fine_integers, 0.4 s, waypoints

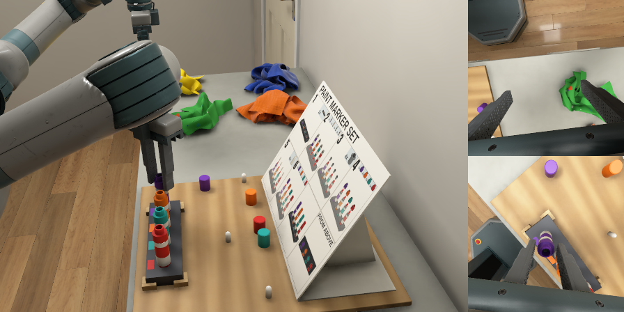R 463 18 120, 0 0 -100, 66 -75 0, 39. L 456 396 243, 0 0 -100, 0 100 0, 128. Camera 496 -974 746, 12 86 -50, 99 -16 -4
46343,1795,12039,29331,11147,-23,3947,45616,39631,24343,10,-31395,0,12800

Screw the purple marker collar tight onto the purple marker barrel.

46359,1867,12026,19563,24536,-2,3946,45606,39639,24343,8,-31403,-17,12800
